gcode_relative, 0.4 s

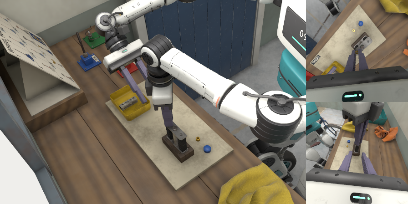R 555 -123 154, -25 75 -62, 95 33 0, 36. L 525 -32 128, 0 0 -100, 31 95 0, 11. Camera 635 570 876, -8 -67 -73, -95 27 -14

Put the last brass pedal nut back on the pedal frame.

T1 G91 G1 X0.0 Y-0.1 Z0.0
T2 G91 G1 X0.4 Y-0.3 Z-0.3 A0.0 B0.1 C-18.3 S21.0
